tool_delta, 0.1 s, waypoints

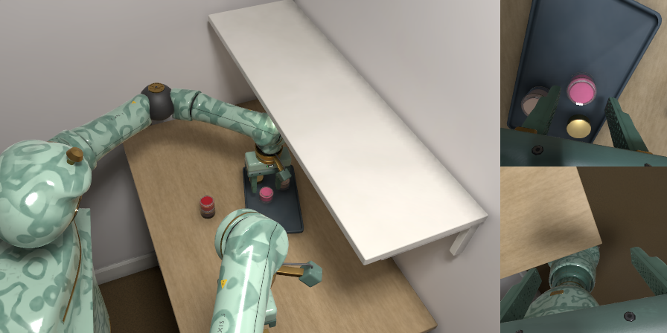R 5 710 329, 0 100 0, 24 0 -97, 110. L 50 974 823, -1 100 1, -98 -1 -21, 55. Base. Camera 1033, 1 74 68, 100 -1 0

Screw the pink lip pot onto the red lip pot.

R499501500 L500501500500500443500 B500500500
